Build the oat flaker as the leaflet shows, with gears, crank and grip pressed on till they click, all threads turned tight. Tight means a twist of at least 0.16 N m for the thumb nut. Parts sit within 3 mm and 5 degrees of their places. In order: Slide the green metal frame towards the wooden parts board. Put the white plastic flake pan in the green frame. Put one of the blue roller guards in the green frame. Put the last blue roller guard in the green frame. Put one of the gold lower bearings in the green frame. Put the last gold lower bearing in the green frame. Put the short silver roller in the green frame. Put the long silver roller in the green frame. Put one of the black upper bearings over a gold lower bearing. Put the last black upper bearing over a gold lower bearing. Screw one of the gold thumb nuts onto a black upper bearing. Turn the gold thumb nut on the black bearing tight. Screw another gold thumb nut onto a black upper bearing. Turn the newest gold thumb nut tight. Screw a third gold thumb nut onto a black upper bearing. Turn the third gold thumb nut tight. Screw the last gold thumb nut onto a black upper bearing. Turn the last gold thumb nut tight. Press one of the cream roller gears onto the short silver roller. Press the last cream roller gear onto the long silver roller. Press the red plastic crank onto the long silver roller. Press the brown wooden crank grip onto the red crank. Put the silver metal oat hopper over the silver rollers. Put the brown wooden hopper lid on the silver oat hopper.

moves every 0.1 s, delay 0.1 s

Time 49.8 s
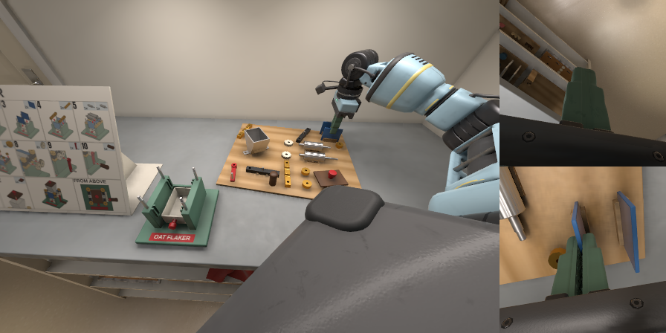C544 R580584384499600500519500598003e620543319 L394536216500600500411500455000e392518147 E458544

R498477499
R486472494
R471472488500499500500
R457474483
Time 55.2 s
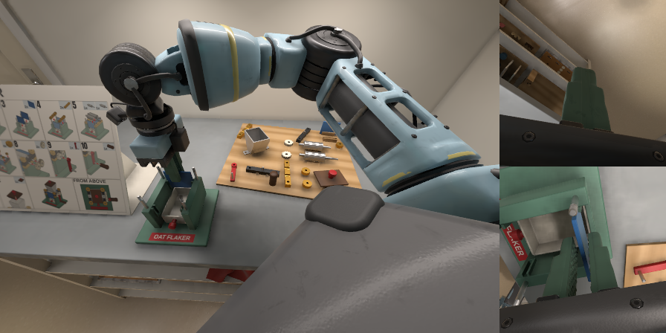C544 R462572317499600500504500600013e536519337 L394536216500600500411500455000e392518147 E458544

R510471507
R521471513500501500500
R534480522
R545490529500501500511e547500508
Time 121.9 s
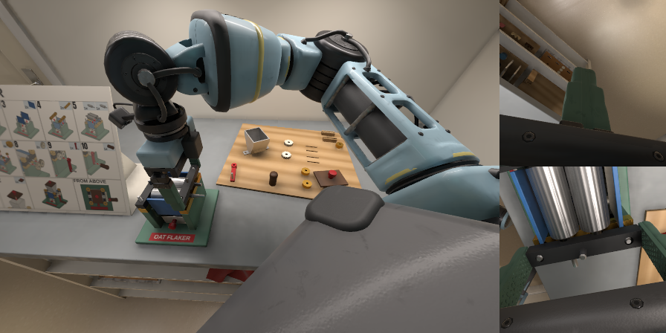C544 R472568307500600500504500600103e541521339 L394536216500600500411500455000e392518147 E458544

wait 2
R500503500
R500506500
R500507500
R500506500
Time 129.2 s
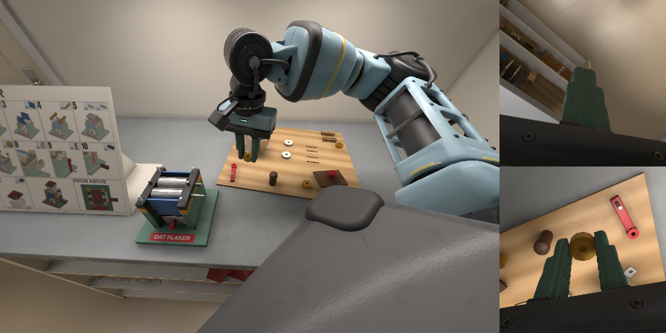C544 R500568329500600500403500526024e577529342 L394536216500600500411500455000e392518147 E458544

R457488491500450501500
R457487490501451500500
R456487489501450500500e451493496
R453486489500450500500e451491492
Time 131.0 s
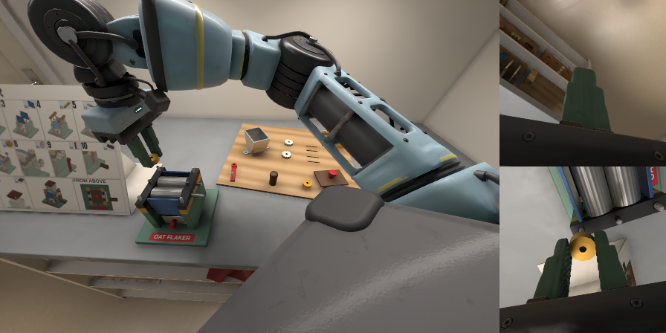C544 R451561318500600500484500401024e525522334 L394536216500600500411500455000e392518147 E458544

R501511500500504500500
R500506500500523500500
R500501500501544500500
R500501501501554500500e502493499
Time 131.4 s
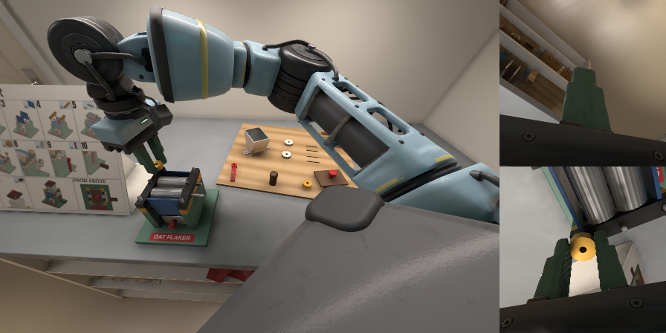C544 R452565318500600500470500405023e525524335 L394536216500600500411500455000e392518147 E458544

R500501501500555500500
R500501501500556500500
R500501501501556500500e501492498
R500501501501555500500
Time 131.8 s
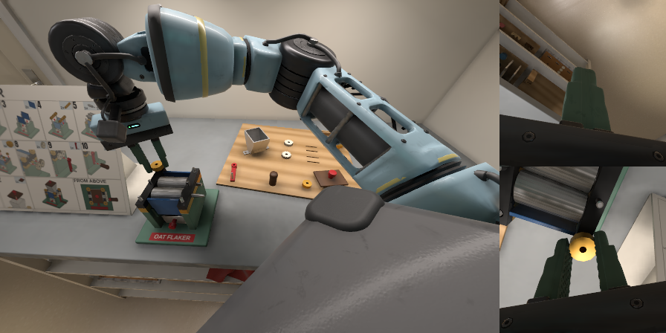C544 R451565318500600500409500458023e526522335 L394536216500600500411500455000e392518147 E458544

R500501501500556500500
R500501501500556500500
R500501501501556500500e503491498
R500501501500556500500
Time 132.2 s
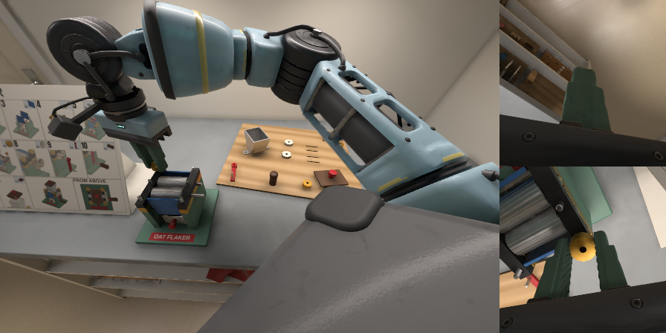C544 R451565318500600500409500540023e526519334 L394536216500600500411500455000e392518147 E458544

R501501501500556500500
R501501501501556500500e502490497
R501501501500556500500
R501501501500556500500
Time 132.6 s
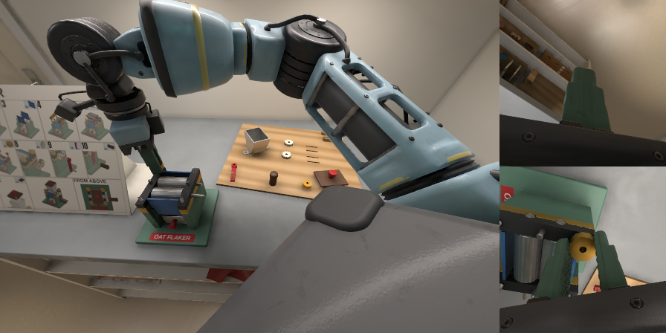C544 R451565318500600500469500595023e527515333 L394536216500600500411500455000e392518147 E458544

R501501500500556500500e501489496
R501501500500556500500
R501501500500555500500
R501501500500556500500
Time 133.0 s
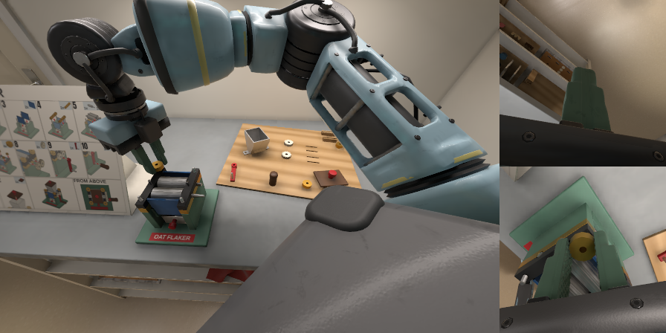C544 R451565318500600500551500586023e527511331 L394536216500600500411500455000e392518147 E458544

R500501500500556500500e500487493
R500501500500555500500
R500501500500555500500
R500500499500556500500
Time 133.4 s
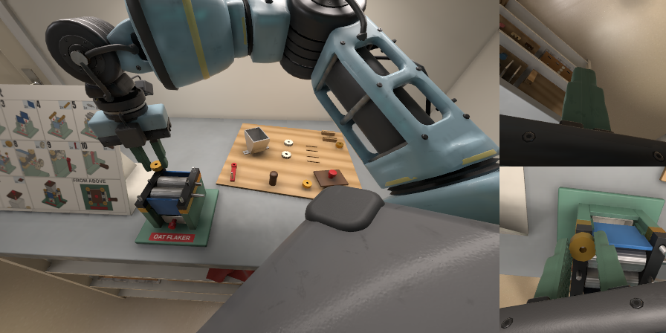C544 R451565318500600500598500519023e527506329 L394536216500600500411500455000e392518147 E458544

R500500499500556500500
R500500499500556500500e499486491
R499500499500552500500
R499500500500532500500
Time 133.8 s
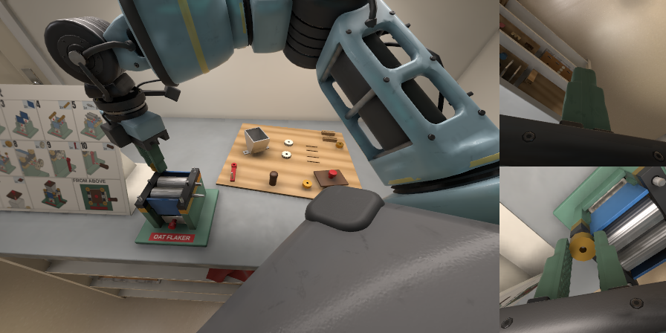C544 R452565318500600500579500438023e527501325 L394536216500600500411500455000e392517147 E458544

R499500500500511501500
hold
hold
R499500500500500500510
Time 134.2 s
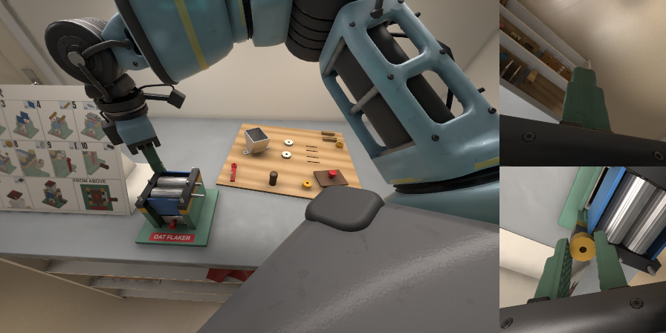C544 R452565318500600500558500418023e527499324 L394536216500600500411500455000e392518147 E458544

R499500500500500500509
hold
hold
R500500500500496500500
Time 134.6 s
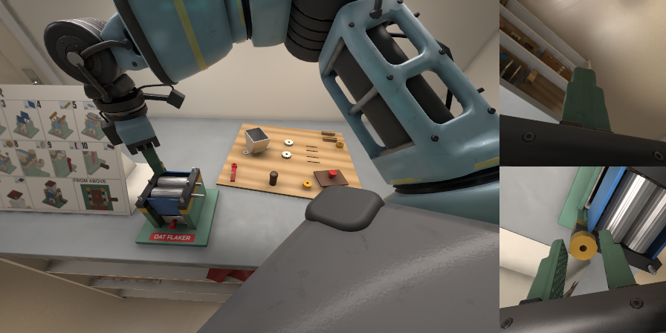C544 R451565318500600500558500418032e527499324 L394536216500600500411500455000e392518147 E458544

R500500500500476500500
R500500500500456500500
R501501500500448500500
R500501500500446500500
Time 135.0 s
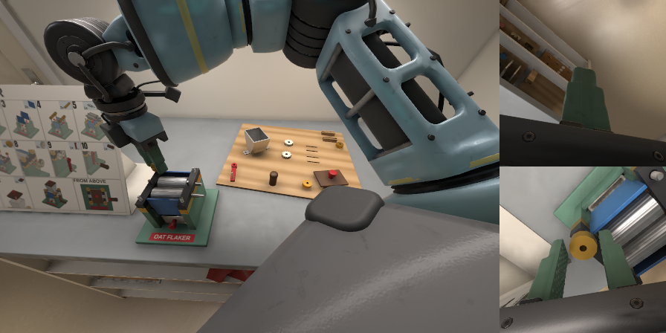C544 R451565318500600500587500452032e527502326 L394536216500600500411500455000e392518147 E458544

R500500500500445500500e500509505
R500500500500445500500
R500500500500446500500
R500500501500446500500
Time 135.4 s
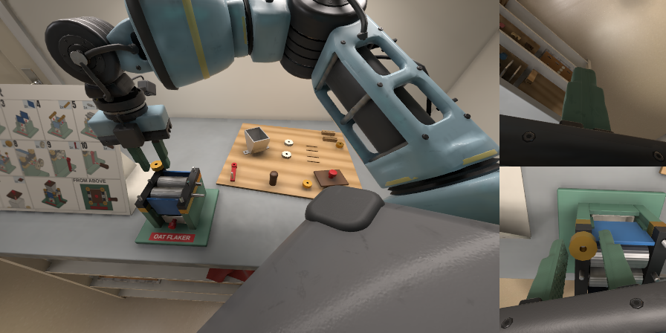C544 R451565318500600500595500532032e528506329 L394536216500600500411500455000e392518147 E458544

R500500500500445500500
R500501500500445500500e499508504
R500501500500446500500
R500500500501446500500
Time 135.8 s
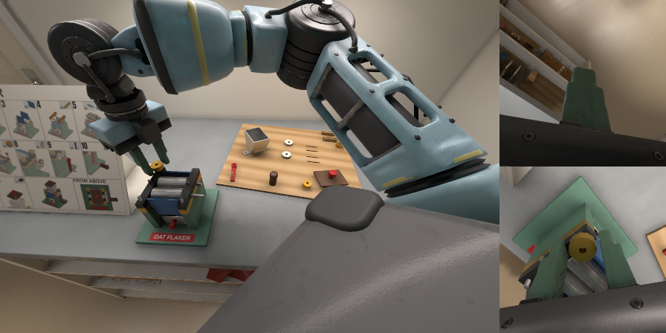C544 R451566318500600500540500592032e527511331 L394536216500600500411500455000e392518147 E458544

R500501500500445500500
R500500500500445500500
R500500500500446500500
R501500500500446499500e499505501
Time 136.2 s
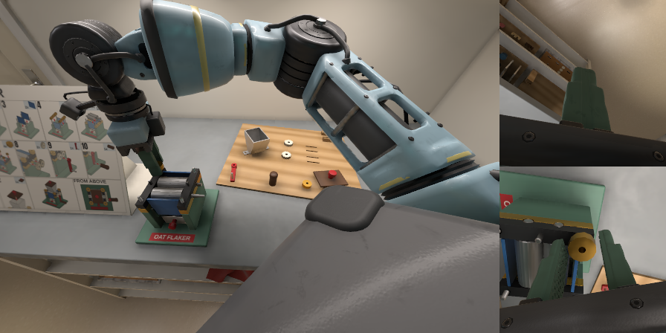C544 R451566318499600500459499591032e527516333 L394536216500600500411500455000e392518147 E458544

R500500500500446499500
R500500500500445500500
R500500500500445500500
R500500500500446500500
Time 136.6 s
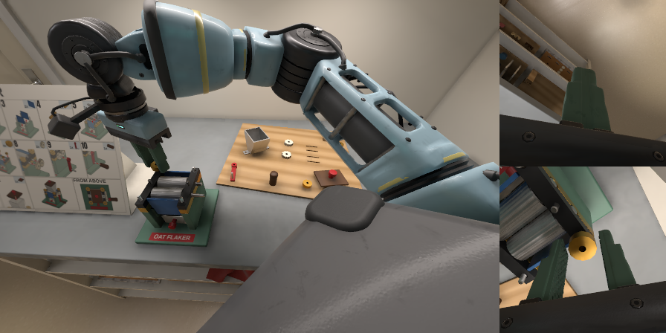C544 R452565318500600500405500531032e527519334 L394536216500600500411500455000e392518147 E458544

R500500500500446500500e499504501
R500500500500445500500
R500500500500445500500
R500501500500446499500
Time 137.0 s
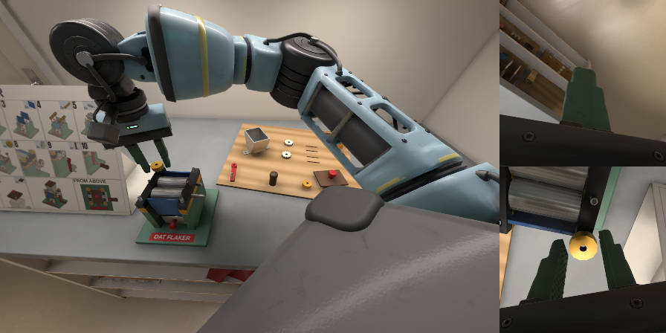C544 R451565318500600500413500451032e526522334 L394536216500600500411500455000e392518147 E458544

R500501500500445499500
R500500499500449500468e498502500
R500500500500469500500
R500500500500489500500
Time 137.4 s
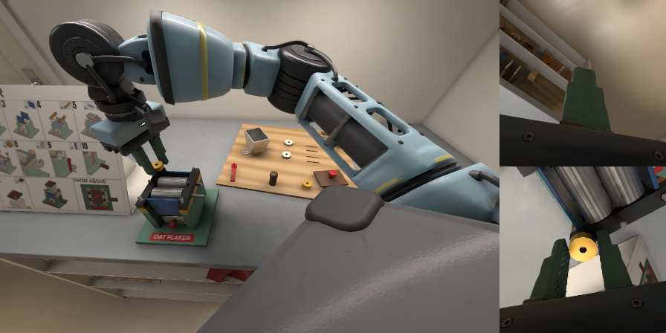C544 R451566318500600500470500404025e525524335 L394536216500600500411500455000e392518147 E458544

hold
R500500500500504500500
R500500500500524500500
R500500500500545500500
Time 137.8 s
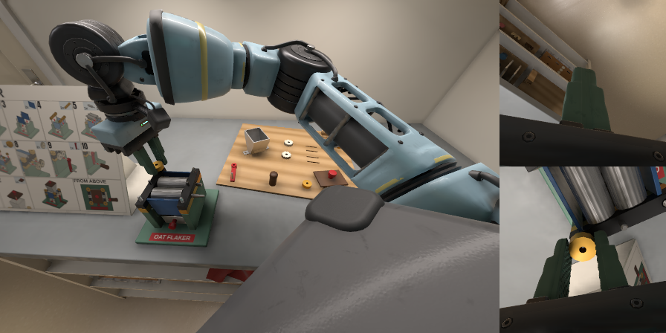C544 R451566318500600500468500405024e525524335 L394536216500600500411500455000e392518147 E458544

R500500501500554500500
R500500501500556500500e503493499
R500500501500556500500
R500500500501555500500
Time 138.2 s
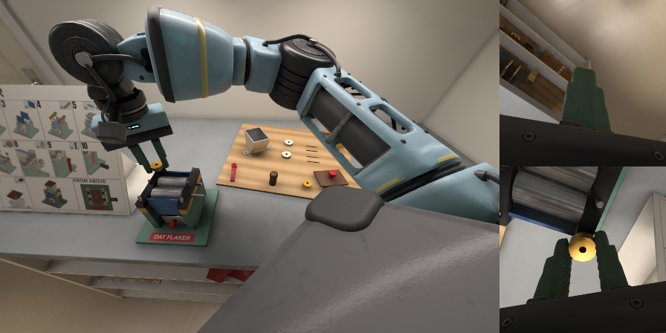C544 R451565318500600500409500458024e526522334 L394536216500600500411500455000e392517147 E458544

R500500500501556500500
R500500500500556501500e502490498
R500500501500556501500
R500499501500556500500
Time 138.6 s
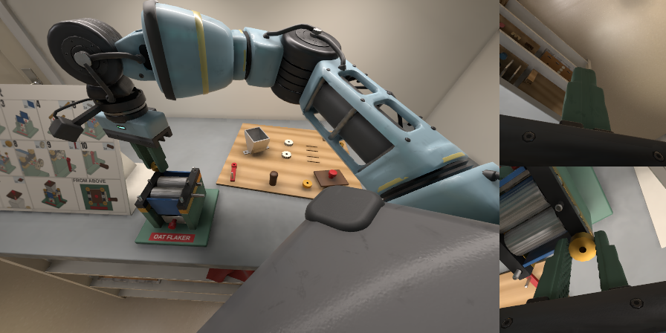C544 R451565318500600500409500540024e526519334 L394536216500600500411500455000e392517147 E458544

R500499501500556500500
R500499500501556500500e502490497
R500499500501556500500
R500499500500556500500
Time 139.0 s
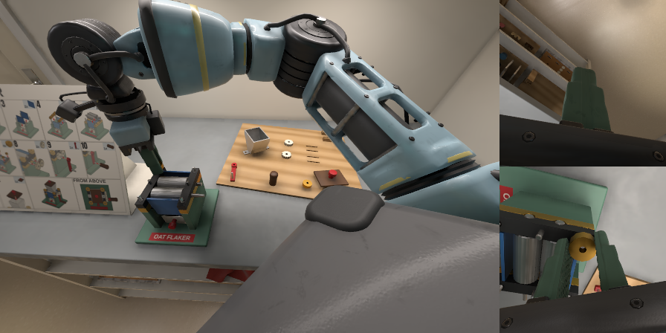C544 R451566318500600500470500595024e527516333 L394536216500600500411500455000e392518147 E458544

R500499500500556500500e502489496
R500499500501556500500
R500499500501556500500
R500499500500556500500
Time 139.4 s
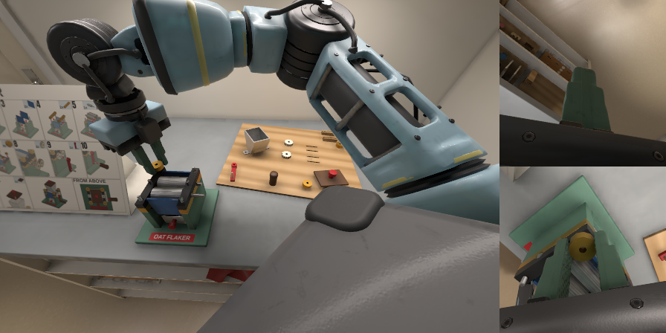C544 R451566318500600500552500585024e527511331 L394536216500600500411500455000e392518147 E458544

R500499500500556500500e501488495
R500499500501556500500
R500499500501556500500
R500499500500556500500
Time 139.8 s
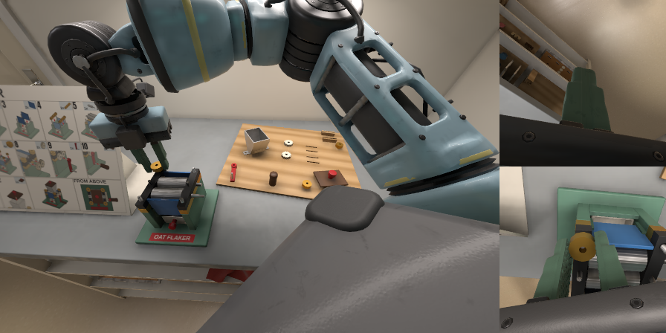C544 R451566318500600500599500517024e527507329 L394536216500600500411500455000e392518147 E458544

R500499500500556501500e500487492
R500499500500556501500
R500499500500556500500
R500499500500552500500
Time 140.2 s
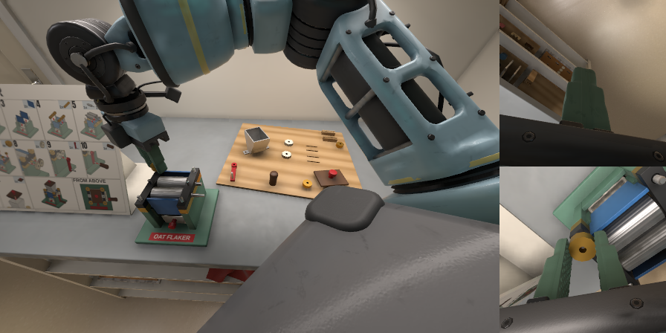C544 R452566318500600500578500437024e528502326 L394536216500600500411500455000e392518147 E458544

R500499500500532500500
R500499500500511500500
hold
hold
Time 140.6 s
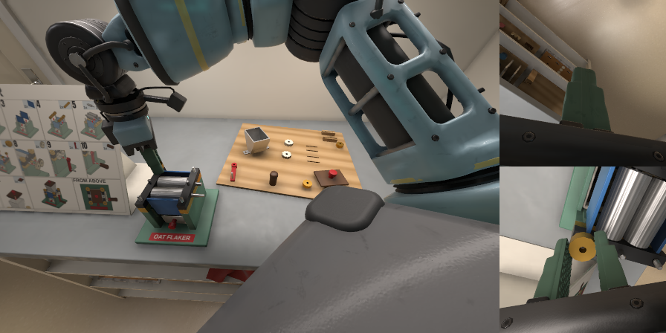C544 R452566318500600500547500412024e527499324 L394536216500600500411500455000e392517147 E458544

hold
hold
R500498500
hold
hold
R500498500500500500510
R500498500500500500508
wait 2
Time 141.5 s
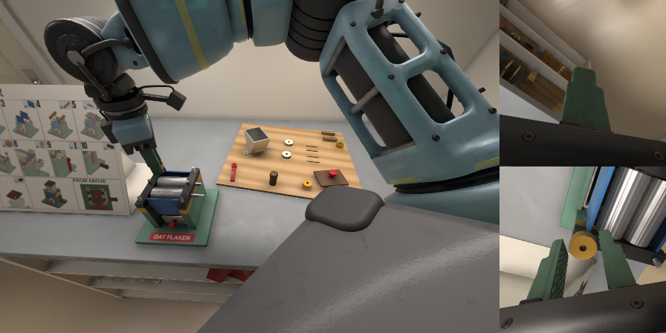C544 R452565318500600500547500412032e527499324 L394536216500600500411500455000e392517147 E458544

R500500500500487500500
R500500500500465500500e501505504
R501501500500450500500
R501501500500445500500
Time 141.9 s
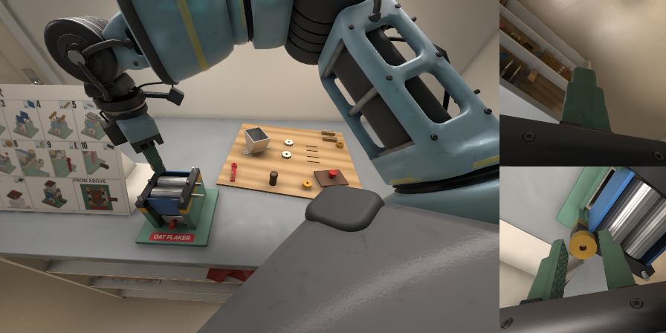C544 R452565318500600500575500433032e527500325 L394536216500600500411500455000e392518147 E458544

R500500500501444500500
R500500500501444500500
R500500500500444499500
R500500500500445499500e498509504
